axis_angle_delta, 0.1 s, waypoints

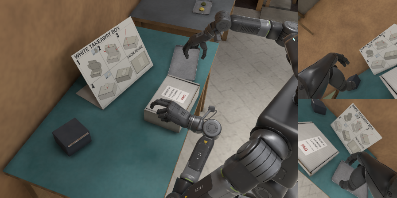R 551 -248 179, -2 -1 -100, 85 52 -2, 60, tips 15 9 124, 24 84 126, 6 84 125, -10 40 66, -22 39 60. L 441 156 190, 79 22 -57, -55 -15 -82, 60, tips 15 -9 125, 24 -84 125, 6 -84 126, -10 -41 66, -22 -39 59. Base. Camera -42 749 1065, 46 -51 -72, -75 -67 -1

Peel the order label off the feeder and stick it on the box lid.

right position: 0.5 -1.0 0.2; rotation: -0.19 -0.55 -0.82 0.3; gripper: 5.9; thumb: 0.0 0.0 0.0; index: 0.0 0.0 0.0; middle: 0.0 0.0 0.0; ring: 0.0 0.0 0.0; little: 0.1 0.0 -0.1
left position: 0.0 0.0 0.0; rotation: -0.98 -0.05 0.21 0.1; gripper: 6.0; thumb: 0.0 -0.1 0.0; index: 0.0 0.0 0.0; middle: 0.0 0.0 0.0; ring: 0.0 0.0 0.0; little: 0.0 0.0 -0.1
base: 0.0 0.1 -0.1
